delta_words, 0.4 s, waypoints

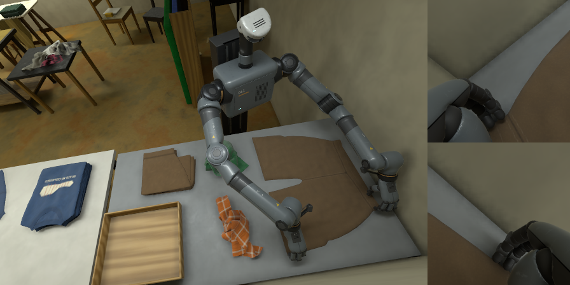R 247 976 106, -1 100 0, 19 0 -98, 47, tips 16 15 123, 26 79 125, 6 79 124, -16 80 121. L 646 969 281, 0 100 0, -17 0 99, 48, tips 17 -15 124, 26 -79 124, 6 -79 124, -16 -80 121. Base. Camera 999, -9 82 56, 99 10 0

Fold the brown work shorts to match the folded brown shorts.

R down 6 near 1 open 1t500500500i500500500m500500500r500500500 L down 7 away 1 open 1t500500500i500500500m500500500r500500500 B500500500
